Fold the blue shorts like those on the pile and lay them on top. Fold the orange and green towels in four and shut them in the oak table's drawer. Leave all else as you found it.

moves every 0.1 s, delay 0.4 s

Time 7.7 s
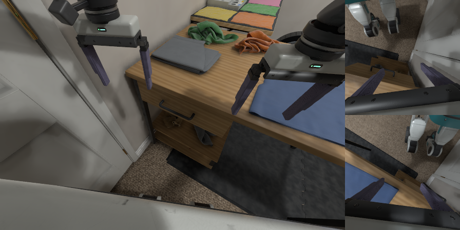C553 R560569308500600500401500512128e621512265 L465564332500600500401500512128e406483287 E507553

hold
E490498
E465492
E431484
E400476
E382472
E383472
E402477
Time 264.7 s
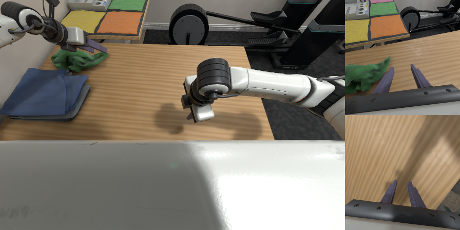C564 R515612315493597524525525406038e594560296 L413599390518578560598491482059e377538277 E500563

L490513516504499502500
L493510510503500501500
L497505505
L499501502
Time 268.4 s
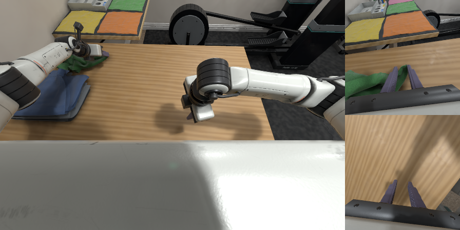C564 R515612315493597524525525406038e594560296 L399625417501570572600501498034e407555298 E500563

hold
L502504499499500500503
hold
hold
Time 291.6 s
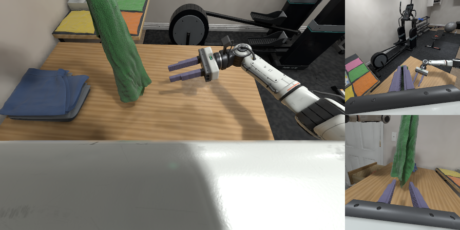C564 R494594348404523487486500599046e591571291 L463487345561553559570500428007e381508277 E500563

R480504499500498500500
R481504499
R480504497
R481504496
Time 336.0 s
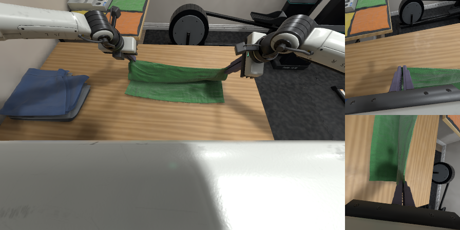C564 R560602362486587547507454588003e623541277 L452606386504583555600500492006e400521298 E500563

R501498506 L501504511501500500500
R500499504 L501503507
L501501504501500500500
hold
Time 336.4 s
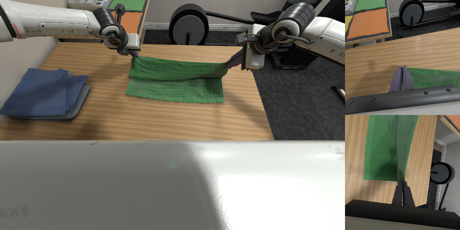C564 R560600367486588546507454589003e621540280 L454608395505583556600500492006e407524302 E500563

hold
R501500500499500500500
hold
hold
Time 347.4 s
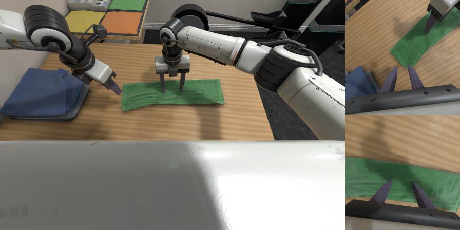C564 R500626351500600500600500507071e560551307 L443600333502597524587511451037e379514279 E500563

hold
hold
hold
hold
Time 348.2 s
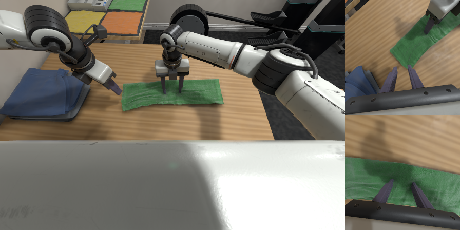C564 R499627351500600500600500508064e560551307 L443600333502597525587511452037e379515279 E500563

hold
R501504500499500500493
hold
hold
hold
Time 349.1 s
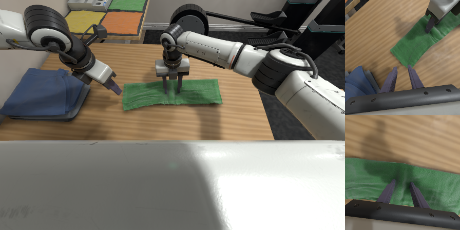C564 R499627352500600500600500507051e560551307 L443600333502597525587511452037e379514279 E500563

R501504500500500500493
hold
hold
hold
R501504499499500500493
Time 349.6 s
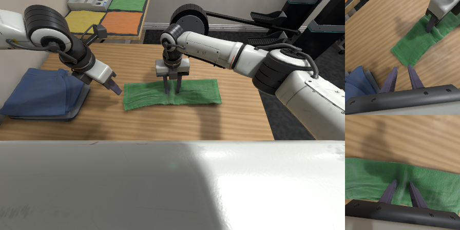C564 R499627352500600500600500507044e560551307 L443600333502597525587511451037e379514279 E500563

hold
hold
hold
R500504499500500499493
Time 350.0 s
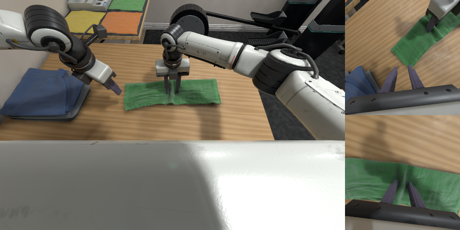C564 R499627352500600500600500507032e560552307 L443600333502597525587511451037e379514279 E500563

hold
hold
hold
R501504500499499500492
hold
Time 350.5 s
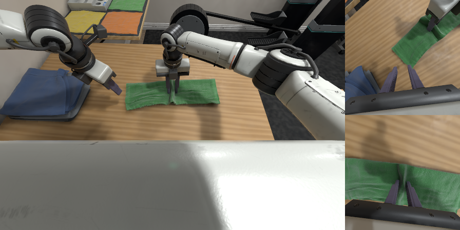C564 R499627352500600500600500507025e560551307 L443600333502597525587511451037e379514279 E500563

R501504499500500500500
hold
R501504500500500500492
hold
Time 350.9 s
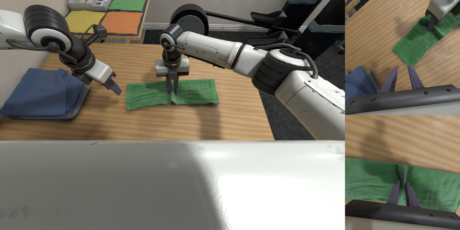C564 R499627352500600500600500508019e559551307 L443600333502597525587511451037e379514279 E500563

hold
hold
R501504500499500500493
hold
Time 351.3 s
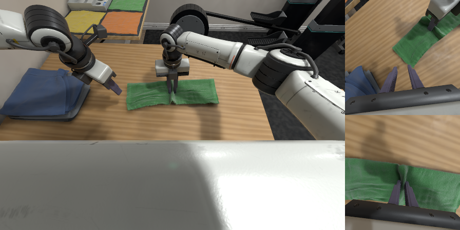C564 R499627352500600501600500507015e560551307 L443600333502597525587511451037e379514279 E500563

hold
hold
R501504499500500500494
hold
hold
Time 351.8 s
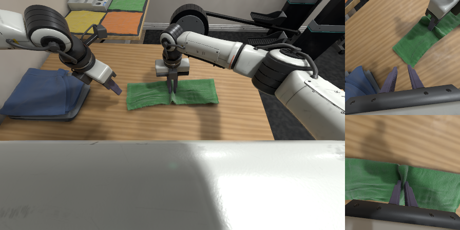C564 R499627352500600500600500507013e560551307 L443600333502597525587511451037e379514279 E500563

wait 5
R501499500
R501494500
R501486500
R500479499
R500474499
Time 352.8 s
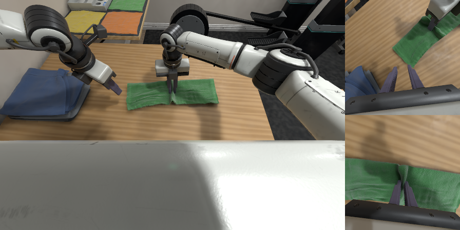C564 R499627352500600500600500507012e560551307 L443600333502597525587511451037e379515279 E500563

R500472500
R500471500
R500471500
R500471500
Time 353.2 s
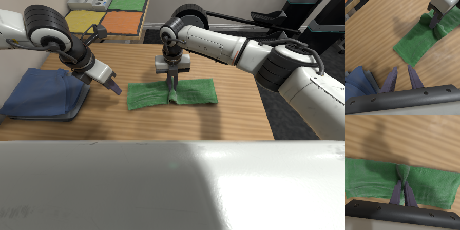C564 R500621351500600500600500507011e561549308 L443600333502597524587511451037e379514279 E500563

R500471500
R500472500
R500472500
R500472500
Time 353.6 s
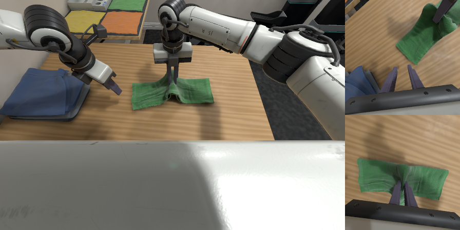C564 R500607351500600500600500507011e562541309 L443600333502597524587511451037e379514279 E500563

R500472500
R500471499
R500471499
R500472499
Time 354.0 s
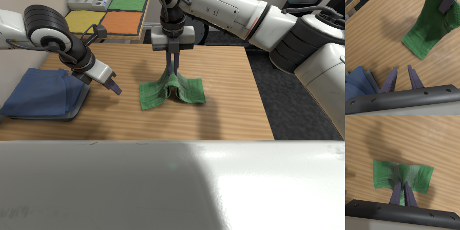C564 R500596351500600500600500507011e562537310 L443600333502597524587511451037e379514279 E500563

R500472499
R500472499e496480500
R500472499e499476498
R500471498e500475497
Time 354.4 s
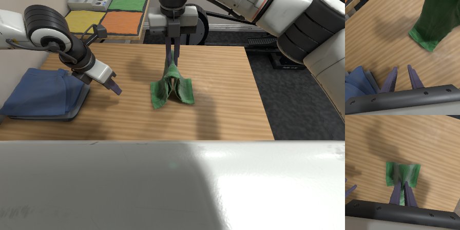C564 R500584351500600500600500507011e562530310 L443600333502597524587511451037e379514279 E500563

R500472497e500474496
R500473493500501500500e500474496
R500474489500503500500e503475495
R500476485500503500500e506477494
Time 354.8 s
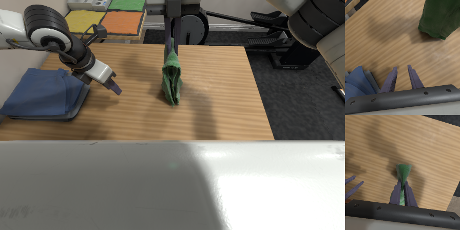C564 R500570351500600500600500507011e561519310 L443600333502597524587511451037e379514279 E500563

R500478483499503500500e506478493
R500482484e505483494
R500485486499502500500e504486495
R500490490e504488495
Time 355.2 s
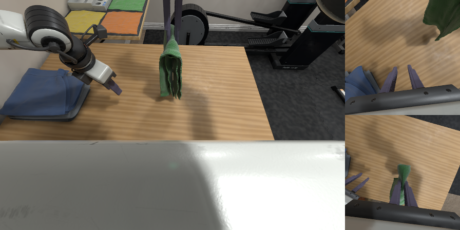C564 R500559347500600500600500505011e562508308 L443600333502597524587511451037e379515279 E500563

R500493494500501500500e503490496
R500497497500501500500
hold
hold
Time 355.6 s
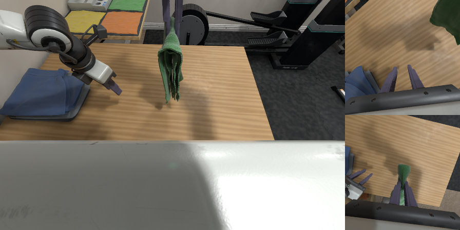C564 R500551340500600500600500502011e564501305 L443600333502597524587511451037e379514279 E500563

hold
B499500501
B497500508
R500499499 B494500522
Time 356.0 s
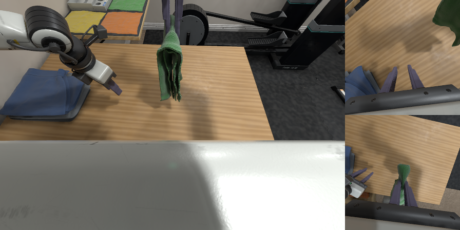C564 R500550339500600500600500501011e564500305 L443600333502597524587511451037e379515279 E500563

R499499499 L499500499500499500500 B490500538
B486499552
B483499562
R499499499 L499499499 B482499568
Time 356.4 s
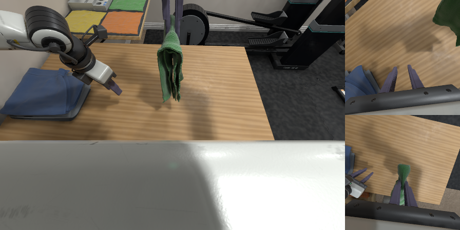C564 R500550339500600500600500501011e564500305 L442600333502597524587511451037e379515279 E500563

B481499570
B482499569
B483499563
B486499554
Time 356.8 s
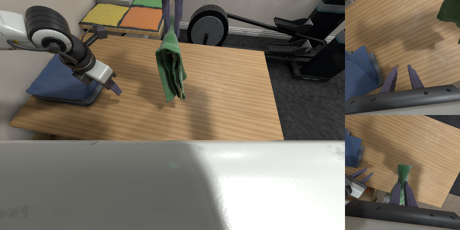C564 R500550339500600499600500500011e561500305 L442600333502597524587511452037e378515274 E500563

R501501500500499501500 L501500501 B489499541
B493500526
R502500501 L502501501 B497500511
B500500507
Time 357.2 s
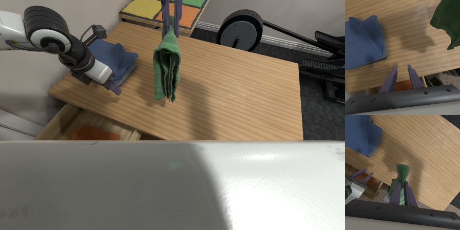C564 R499550339500600500600500500011e562500305 L442600333502597524587510452037e378515276 E500563

B501500514
R500500500 B500500526
B500500537
R499500499 B500500547
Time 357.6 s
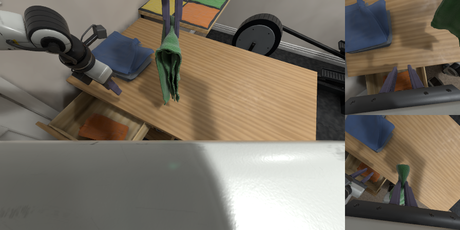C564 R500550339500600500600500501011e564500305 L443600333502597525587510452037e379515279 E500563

R499500500 L499500500 B500500555
B500500562
B500500569
B500500574
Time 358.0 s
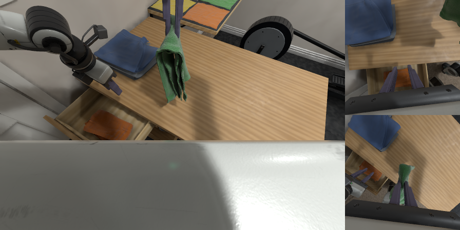C564 R500550339499600500600501501011e564500305 L443600333501597524587511452037e380515279 E500563

R499500500 B500500577
R499500500501499500500 B500500578
L499500499 B500500579
B500500578
